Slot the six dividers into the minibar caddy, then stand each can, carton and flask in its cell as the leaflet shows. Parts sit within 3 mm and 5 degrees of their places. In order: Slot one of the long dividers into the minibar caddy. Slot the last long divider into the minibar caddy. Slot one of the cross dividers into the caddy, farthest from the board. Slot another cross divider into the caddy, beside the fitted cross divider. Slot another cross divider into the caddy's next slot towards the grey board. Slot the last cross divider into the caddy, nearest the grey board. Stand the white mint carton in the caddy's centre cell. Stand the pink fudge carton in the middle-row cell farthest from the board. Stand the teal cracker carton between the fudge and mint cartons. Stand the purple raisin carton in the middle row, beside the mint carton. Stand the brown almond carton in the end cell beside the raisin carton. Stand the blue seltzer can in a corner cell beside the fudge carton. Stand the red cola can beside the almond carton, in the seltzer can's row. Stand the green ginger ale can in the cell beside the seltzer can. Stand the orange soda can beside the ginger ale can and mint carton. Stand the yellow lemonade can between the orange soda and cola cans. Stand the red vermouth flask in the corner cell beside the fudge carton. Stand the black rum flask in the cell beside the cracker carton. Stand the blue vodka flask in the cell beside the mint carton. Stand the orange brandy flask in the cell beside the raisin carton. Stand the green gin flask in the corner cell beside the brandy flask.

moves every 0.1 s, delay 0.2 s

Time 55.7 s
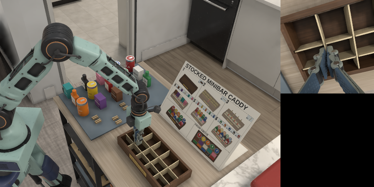C542 R502745441499600499557500418006e440614430

R500500500500500500537
hold
hold
hold
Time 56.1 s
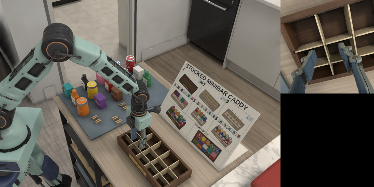C542 R502745441499600499557500418059e440614430

R500495500
R500488500
R500475504e487488503
R500462509501500499500e481484504
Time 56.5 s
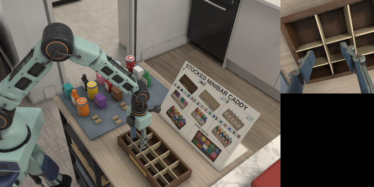C542 R502744441499600499557500418061e440614430

R499459520
R500464533501500499500
R501473547501499498500
R500484553501499498500
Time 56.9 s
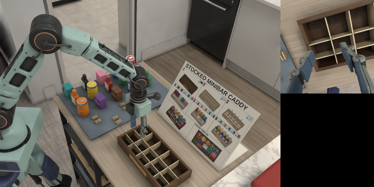C542 R502729447501600500557500418061e432608431

R500491556502499498500
R500496557503499498500
R500498556503499497500
R500498556503500496500
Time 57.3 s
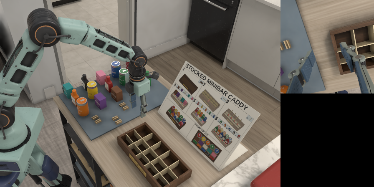C542 R502722470504600503558500419061e429607438

R500498557503500496500
R500498556503499497500
R500498557503499496500
R500498558503499496500
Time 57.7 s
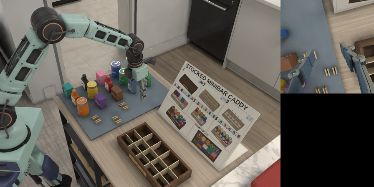C542 R502721494509599506559500419061e430610448

R500498557504499496500
R500498556504499496500
R500498556503499496500
R500498557503499497500
